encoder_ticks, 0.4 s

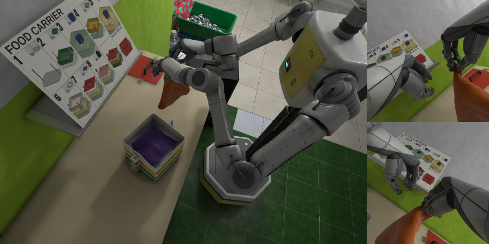R joints 37 13 -46 122 -20 -94 58, 622 -17 1179, 53 9 -84, 85 -7 53, 0, tips 18 44 134, 25 56 136, 6 59 134, -11 51 131. L joints 43 44 -43 123 26 -58 48, 660 66 1180, 36 -32 -88, -76 44 -47, 21, tips 16 -32 134, 24 -69 135, 7 -69 135, -11 -70 131. Torso joints 861. Base. Camera 612 706 1817, -7 -55 -83, -99 -8 14
2472,2191,1526,3432,1817,977,2711,0,18,44,134,25,56,136,6,59,134,-11,51,131,2537,2544,1558,3451,2342,1393,2593,21,16,-32,134,24,-69,135,7,-69,135,-11,-70,131,861,0,0,2048

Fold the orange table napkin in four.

2472,2191,1527,3433,1817,977,2711,0,19,59,128,22,41,130,6,59,133,-11,52,132,2509,2600,1582,3475,2352,1405,2577,39,14,-23,134,24,-78,135,7,-79,135,-11,-79,131,861,0,0,2048
